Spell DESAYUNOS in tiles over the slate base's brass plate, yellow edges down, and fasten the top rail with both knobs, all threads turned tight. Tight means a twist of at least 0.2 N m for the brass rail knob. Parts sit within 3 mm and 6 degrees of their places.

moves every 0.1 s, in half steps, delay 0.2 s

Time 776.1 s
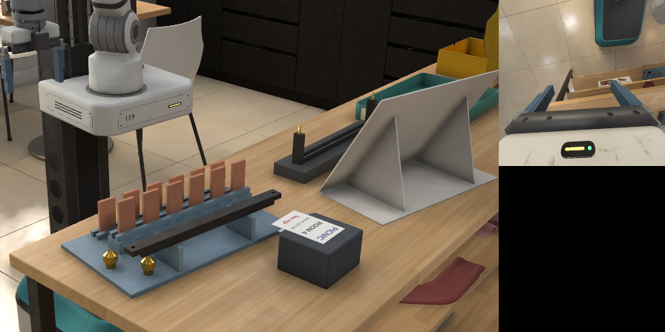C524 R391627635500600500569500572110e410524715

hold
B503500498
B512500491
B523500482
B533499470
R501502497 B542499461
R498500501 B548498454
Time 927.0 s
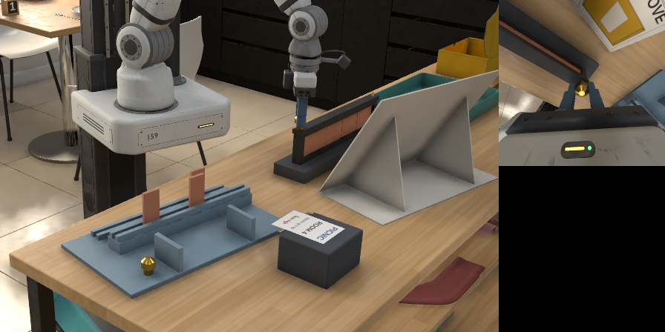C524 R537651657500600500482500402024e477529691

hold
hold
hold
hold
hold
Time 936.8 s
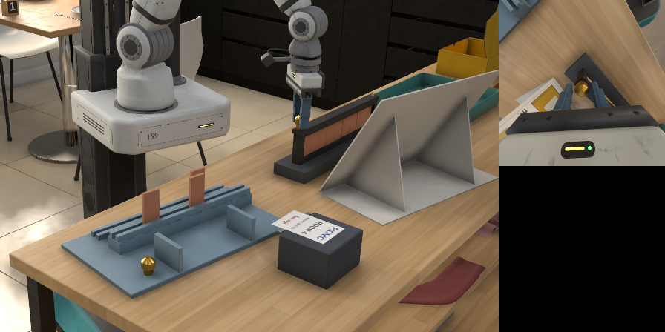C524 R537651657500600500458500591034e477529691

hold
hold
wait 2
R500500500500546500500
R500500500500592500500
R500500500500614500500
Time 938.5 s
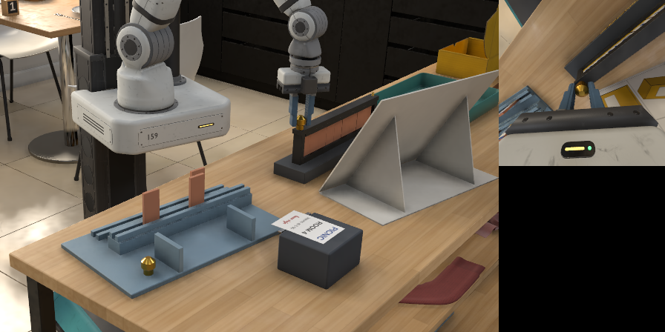C524 R537651657500600500600500509024e477529691

R500500500499618498500
R500500500500618500500
R500500500500618500500
R500500500500618500500
R500500500497616499500
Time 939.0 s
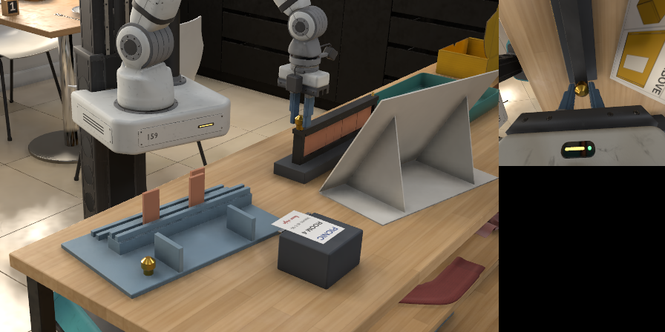C524 R537651657500600500560500420025e477529691

R500500500500596500500
R500500500500572500500
R500500500500548500500
R500500500500532500500
R500500500500520500500
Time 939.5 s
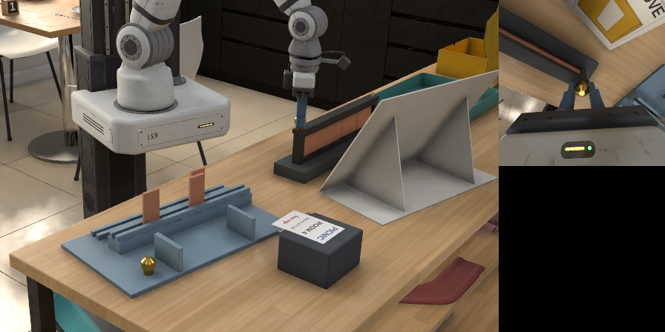C524 R537651657500600500483500401025e477529691

R500500500500514500500
hold
hold
hold
R500500500500502500515
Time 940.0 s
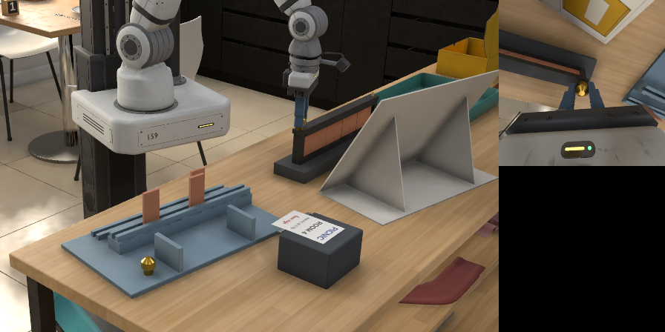C524 R537651657500600500471500404024e477529691

hold
hold
hold
hold
hold
hold
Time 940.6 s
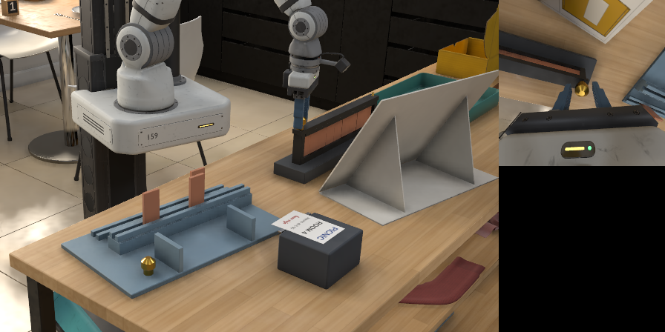C524 R537651657500600500470500405039e477529691

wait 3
R498482501
R497462497
R485448478500494500500
R471450453500486500500
R454466428500474500500
R444482412500462500500
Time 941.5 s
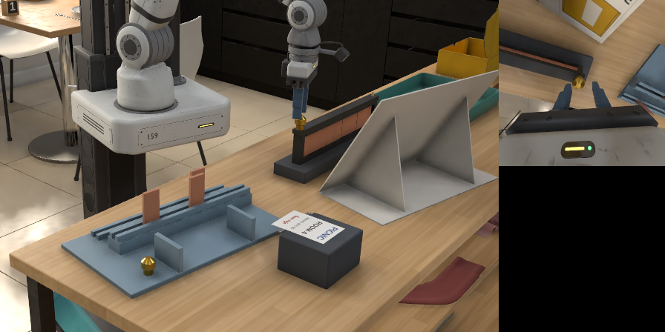C524 R534642652500600500475500403039e471527693

R439494406500460500500
R439498406500460500500
R438500406499462503500
R439500404499462503500
R441500403498462501500
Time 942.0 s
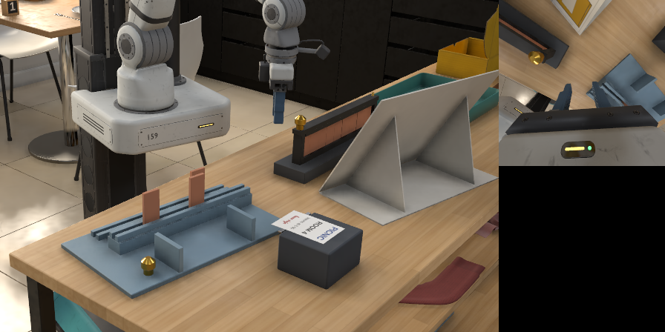C524 R519640629500600500508500400039e466527685

R439500404500462500500
R438500406500464500500
R439500404500464500500
R439500404498462501500
R439500404498462501500
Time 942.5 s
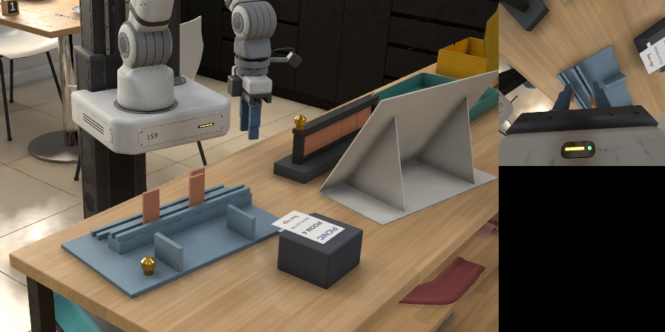C524 R503640604501600501540500408039e464531673

R439500406498462501500
R439500404501462502500
R441500403501462502500
R439500404500464500500
R439500406498464501500
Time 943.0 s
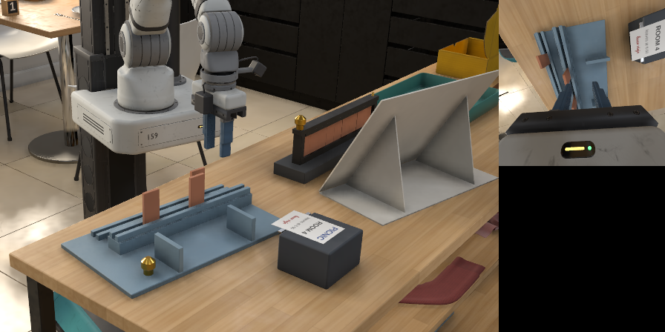C524 R488640579500600501568501427039e460539658

R439498404498462501500
R441500403498460501500
R439504404500460500500
R439510406500460500500
R443520410500460500500
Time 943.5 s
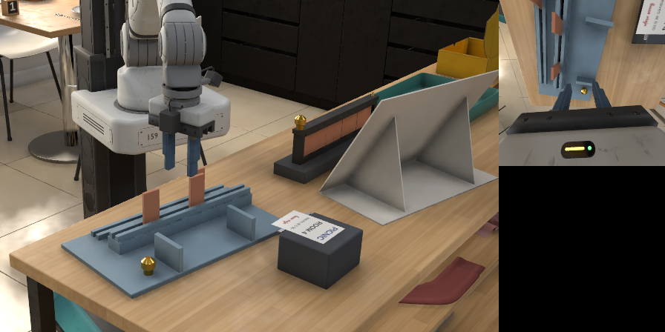C524 R472640555500600500589500454039e455551641

R457546433498474501500
R473568459498490501500
R489562483
R498544494
R501520502
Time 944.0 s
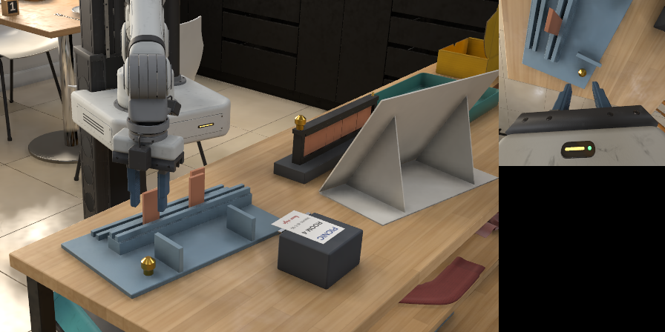C524 R462652540500600500596500472039e451566629

R501506502
hold
R500500500
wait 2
R499514496
R500532494
R500552494
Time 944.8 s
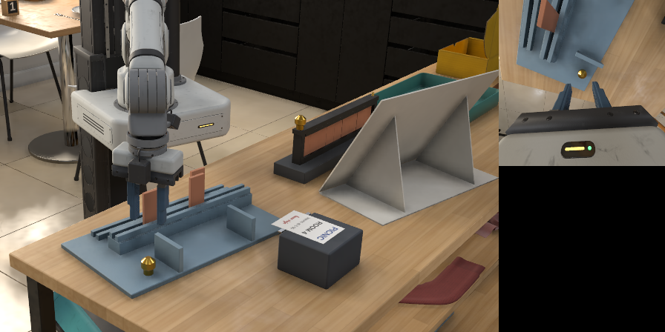C524 R462655540500600500596500471039e452567628

R500562496
R499566498
R500564500
R500552500
R500540500
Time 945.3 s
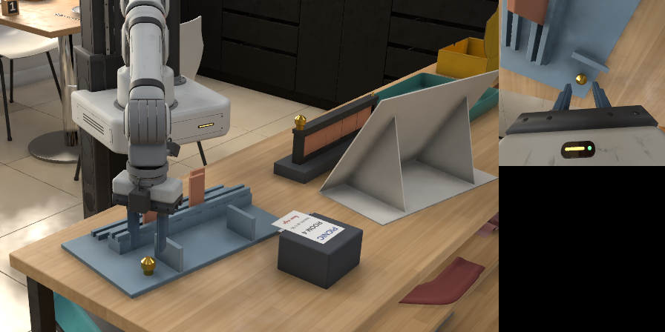C524 R462671538500600500596500471039e452575624

R500532500
R499526503
R500514500
R500504500
hold
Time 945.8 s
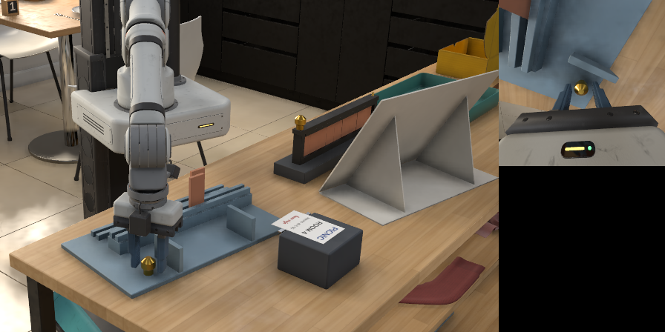C524 R462679539500600500596500471039e452578622

R500500500500498500461
hold
R500500500500500500500
hold
hold
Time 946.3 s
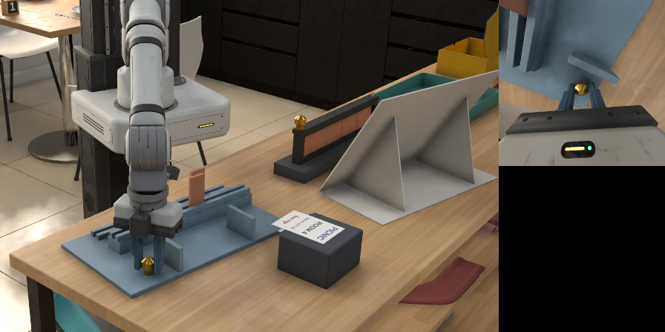C524 R462679538500600500596500472025e452579622

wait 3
R500484500
R498464501
R498438501
R499420503
R500408500
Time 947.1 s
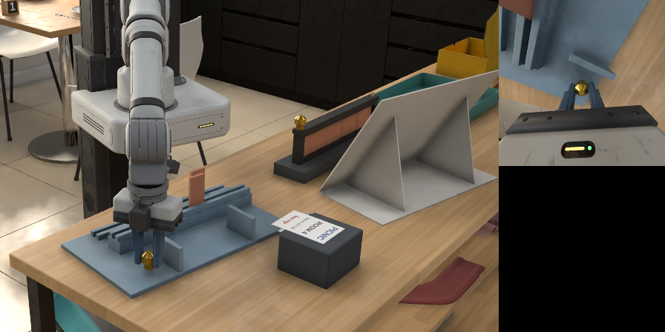C524 R462672539500600500596500472024e452575623

R500404500
R501404502
R505408507
R515418522500492500500
R527434541500480500500
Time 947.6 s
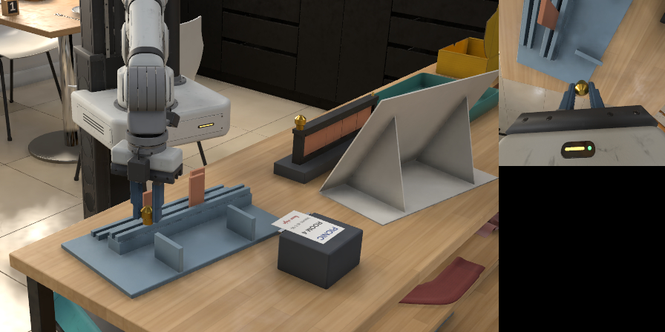C524 R463649539500600500596500472024e451566629

R543456565502454499500
R556474583502430499500
R568488598502418499500
R575494610500416500500
R578498616500414500500
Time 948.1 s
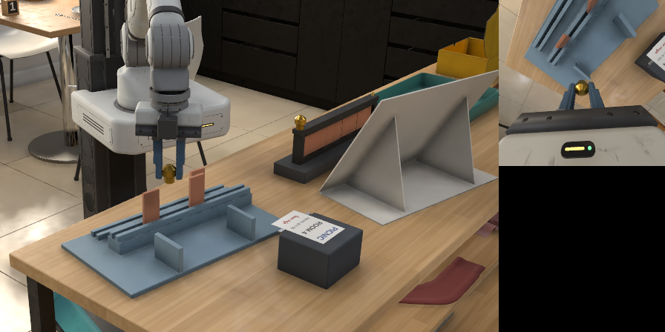C524 R474638556500600500599500516024e456549643

R578500616502414499500
R577500614503414501500
R579500613503414501500
R579498615502414499500
R578498616502416499500
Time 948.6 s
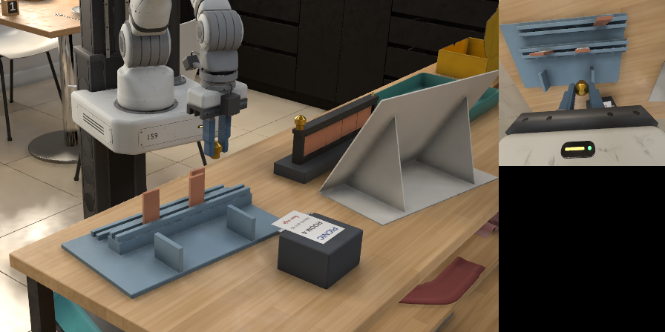C524 R492638582500600499566501575024e461538658

R577498614502416499500
R579500613502414499500
R579500613502414499500
R579498613502414499500
R579498613502416499500
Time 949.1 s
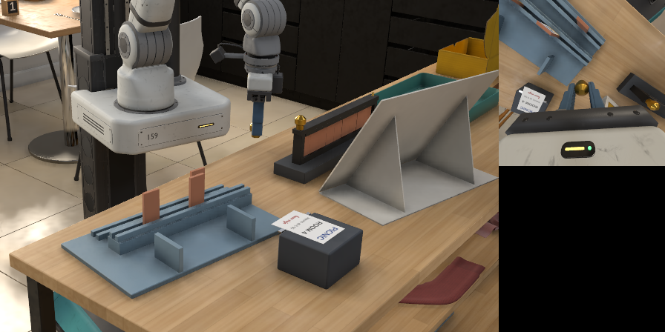C524 R515638615500600500488500599024e467530678

R579498613502416499500
R579500613502414499500
R581500614502414499500
R581500614502416499500
R581498612502416499500
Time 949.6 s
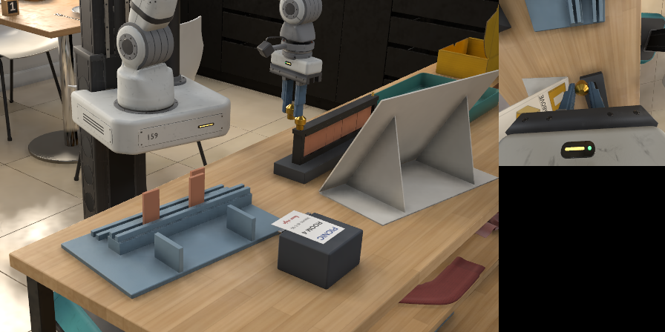C524 R534638644499600500423500564024e472528690

R581498612502414499500
R581500612502414499500
R581500614502414499500
R583498614502416499500
R581498614502416499500
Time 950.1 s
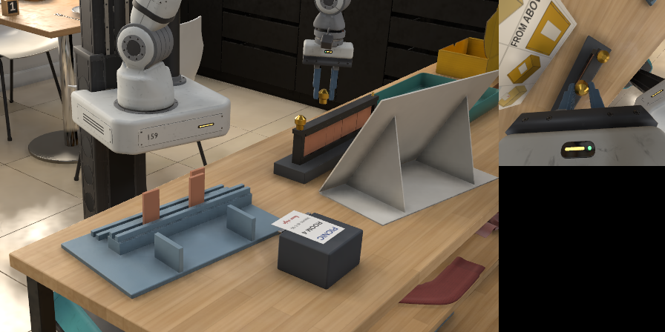C524 R555638674499600500400499493024e480529699

R583500614502414499500
R583500614502414499500
R582500612502414499500
R578500607502416499500
R570502597502418499500
